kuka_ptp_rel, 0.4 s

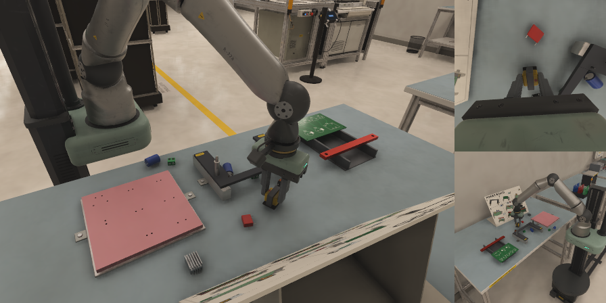R joints 77 43 17 90 -15 49 -77, 283 -521 38, 0 0 -100, -39 92 0, 31. Torso joints 518. Base. Camera -47 -851 460, 43 70 -56, 86 -51 2

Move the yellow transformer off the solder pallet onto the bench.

GRIP(43.5)
